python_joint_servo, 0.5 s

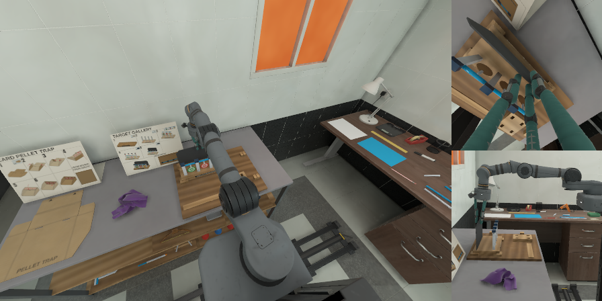R joints -10 6 78 25 -25 86 68, 764 66 179, 9 0 -100, 100 2 9, 25. Torso joints 885. Base. Camera 16 142 919, 64 -23 -73, -34 -94 0
arm.servo_j([-0.178, 0.106, 1.355, 0.435, -0.440, 1.495, 1.192])
arm.gripper.move(0.025)
torso.move(0.885)
base.move(0.000, 0.000, 0.000)

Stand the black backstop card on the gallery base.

arm.servo_j([-0.361, 0.342, 0.999, 0.913, -0.379, 1.344, 1.194])
